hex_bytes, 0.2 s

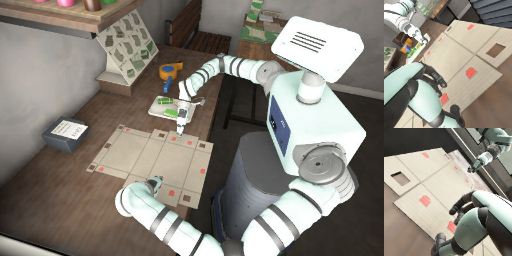R 8 701 651, -2 100 -7, -25 -7 -96, 24, tips 13 14 92, 13 65 91, 5 36 61. L -71 702 351, 2 100 7, -25 7 -97, 23, tips 13 -15 91, 14 -63 91, 5 -37 61. Base. Camera 725, 6 71 70, 100 -8 0

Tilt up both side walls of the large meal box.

8007FD844800800800A7F800800800800800800800800800802806842800800800A7E800800800800800800800800800800800800
